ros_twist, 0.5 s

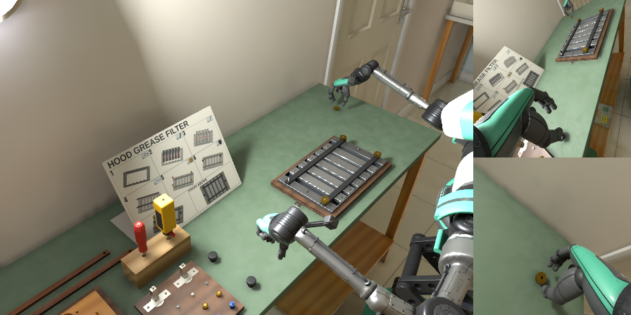R 628 -571 43, 0 -1 -100, 97 -24 0, 37, tips 15 21 125, 24 73 126, 6 72 125, -10 41 66, -21 39 60. L 470 402 154, 0 1 -100, -63 78 1, 37, tips 15 -21 125, 24 -73 125, 7 -73 125, -10 -40 66, -21 -40 59. Base. Camera 227 1054 991, 39 -68 -62, -87 -50 1

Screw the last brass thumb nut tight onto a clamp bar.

right_twist: {linear: {x: 0.001, y: 0.009, z: -0.018}, angular: {x: 0.00, y: 0.00, z: 0.00}}
right_gripper: {position: 0.039}
right_thumb: {thumb_x: 0.000, thumb_y: -0.003, thumb_z: 0.000}
right_index: {index_x: 0.000, index_y: 0.002, index_z: 0.000}
right_middle: {middle_x: 0.000, middle_y: 0.003, middle_z: 0.000}
right_ring: {ring_x: 0.000, ring_y: 0.000, ring_z: 0.000}
right_little: {little_x: 0.000, little_y: 0.000, little_z: 0.000}
left_twist: {linear: {x: 0.000, y: 0.000, z: 0.000}, angular: {x: 0.00, y: 0.00, z: 0.00}}
left_gripper: {position: 0.037}
left_thumb: {thumb_x: 0.000, thumb_y: 0.000, thumb_z: 0.000}
left_index: {index_x: 0.000, index_y: 0.000, index_z: 0.000}
left_middle: {middle_x: 0.000, middle_y: 0.000, middle_z: 0.000}
left_ring: {ring_x: 0.000, ring_y: 0.000, ring_z: 0.000}
left_little: {little_x: 0.000, little_y: 0.000, little_z: 0.000}
cmd_vel: {linear: {x: 0.000, y: 0.000}, angular: {z: 0.000}}
